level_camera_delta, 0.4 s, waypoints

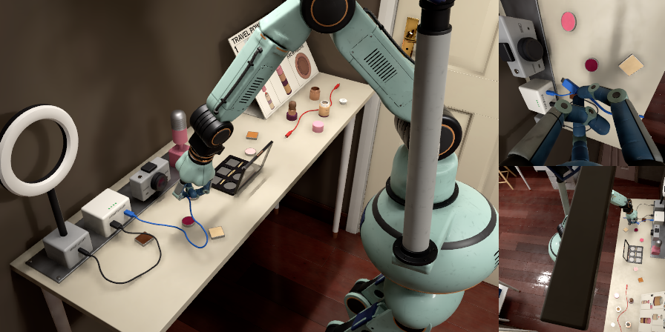R -160 840 996, -31 94 17, 40 29 -87, 13, tips 0 28 101, 8 -3 140, -6 -2 139. Base. Camera 1084, 0 60 80, 100 0 0

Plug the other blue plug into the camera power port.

R467520525535462489502t500500499i484499490m515498490 B500500500
